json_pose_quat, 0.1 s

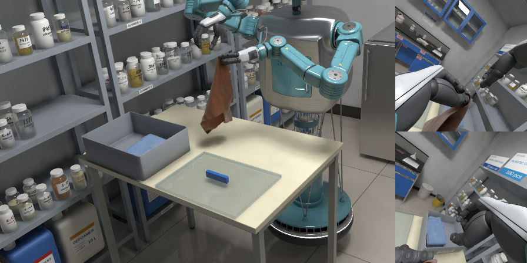R 499 -166 448, 28 -12 -95, 79 -53 31, 29, tips 15 24 124, 21 69 125, 4 69 125. L 459 -116 393, 28 -95 -14, -96 -28 0, 0, tips 16 -41 125, 21 -51 126, 4 -46 124. Base. Camera 1858 994 953, -66 -61 -44, -63 76 -12
{"right": {"position": [0.499, -0.166, 0.448], "rotation": [0.123, 0.868, 0.471, 0.097], "gripper": 0.029, "thumb": [0.015, 0.024, 0.124], "index": [0.021, 0.069, 0.125], "middle": [0.004, 0.069, 0.125]}, "left": {"position": [0.459, -0.116, 0.393], "rotation": [0.393, 0.605, -0.453, 0.524], "gripper": 0.000, "thumb": [0.016, -0.041, 0.125], "index": [0.021, -0.051, 0.126], "middle": [0.004, -0.046, 0.124]}, "base": [0.000, 0.000, 0.000]}

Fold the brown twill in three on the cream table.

{"right": {"position": [0.499, -0.167, 0.449], "rotation": [0.124, 0.869, 0.470, 0.097], "gripper": 0.030}, "left": {"thumb": [0.019, -0.073, 0.109], "index": [0.019, -0.029, 0.115], "middle": [0.005, -0.039, 0.120]}}
